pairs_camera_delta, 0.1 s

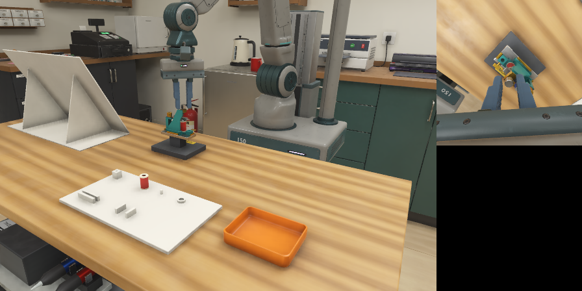R -97 -116 879, -1 93 36, -96 10 -27, 20. Base. Camera 353, 1 -93 -36

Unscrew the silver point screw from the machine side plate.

position x=+0 y=-1 z=+0 rotation rx=-0.1 ry=+6.1 rz=+2.3 grip=-20 | base forward=+0 left=+0 turn_left=+0.0
